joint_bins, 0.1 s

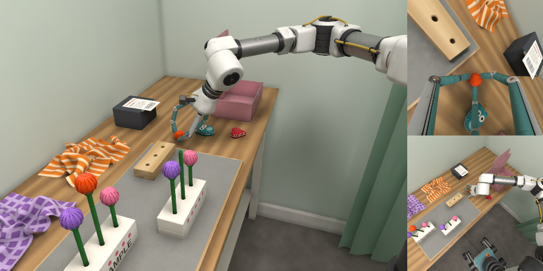R joints 93 49 -91 100 -119 67 -64, 689 -181 847, 54 1 -84, 44 -86 27, 27, tips 0 -20 199, 18 10 199, -17 10 199. Torso joints 270. Camera 205 543 1362, 41 -75 -51, -88 -48 -1

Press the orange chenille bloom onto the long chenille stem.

128 128 128 128 128 128 128 18 128 128 128 128 128 128 128 128 128 128
